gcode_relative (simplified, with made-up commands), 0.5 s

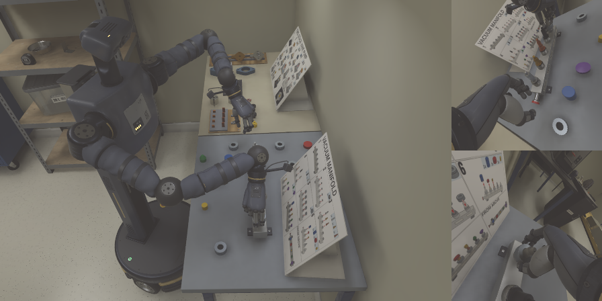R 646 -148 86, 1 0 -100, 20 -98 0, 38, tips 15 20 124, 25 72 125, 6 73 125, -10 43 56, -22 42 51. L 459 219 153, 0 0 -100, -87 49 0, 32, tips 15 -23 124, 24 -70 126, 7 -70 125, -10 -40 66, -22 -39 60. Base. Camera 833 -791 1062, -30 65 -69, 93 35 -7

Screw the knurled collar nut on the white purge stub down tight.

T1 G91 G1 X0.0 Y0.0 Z0.0 A0.0 B0.0 C0.0 S48.3
T1 M100 (thumb) -0.3 -9.3 1.0
T1 M100 (index) 0.8 8.2 0.6
T1 M100 (middle) 0.1 5.9 0.7
T2 G91 G1 X0.0 Y0.0 Z0.0 A0.0 B0.0 C0.0 S32.3
